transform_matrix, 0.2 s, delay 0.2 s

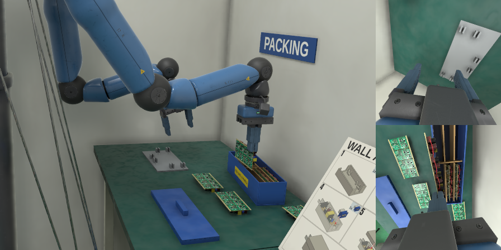R 598 -159 150, 0 0 -100, 100 -2 0, 1. L 479 186 124, 27 15 -95, -95 -11 -29, 78. Base. Camera 16 -1283 511, 31 92 -24, 95 -31 5
right matrix: 0.022 1.000 0.004 0.598 1.000 -0.022 0.000 -0.159 0.000 0.004 -1.000 0.150; gripper: 0.001
left matrix: 0.151 -0.951 0.269 0.479 -0.982 -0.113 0.150 0.186 -0.112 -0.287 -0.951 0.124; gripper: 0.078
base: 0.000 0.000 0.000

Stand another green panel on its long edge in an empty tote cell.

right matrix: 0.108 0.994 0.008 0.596 0.994 -0.108 -0.004 -0.220 -0.003 0.009 -1.000 0.150; gripper: 0.000
left matrix: 0.005 -1.000 0.007 0.457 -1.000 -0.005 0.001 0.199 -0.001 -0.007 -1.000 0.112
